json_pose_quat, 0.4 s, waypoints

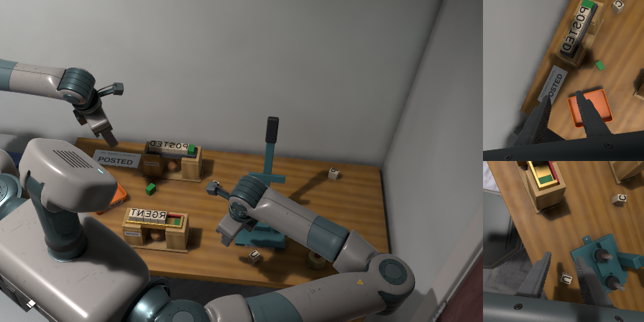R 462 -73 115, 16 25 -96, 99 -1 16, 46. L 462 363 208, 33 10 -94, -39 -89 -23, 46. Base. Camera -225 -532 1290, 57 37 -73, 59 -81 5
{"right": {"position": [0.462, -0.073, 0.115], "rotation": [0.031, -0.695, -0.704, -0.144], "gripper": 0.046}, "left": {"position": [0.462, 0.363, 0.208], "rotation": [0.084, -0.960, 0.219, -0.152], "gripper": 0.046}, "base": [0.000, 0.000, 0.000]}

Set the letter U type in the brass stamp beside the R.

{"right": {"position": [0.489, -0.144, 0.062], "rotation": [0.097, -0.773, -0.614, -0.124]}, "left": {"position": [0.462, 0.362, 0.208], "rotation": [0.085, -0.960, 0.218, -0.152]}}
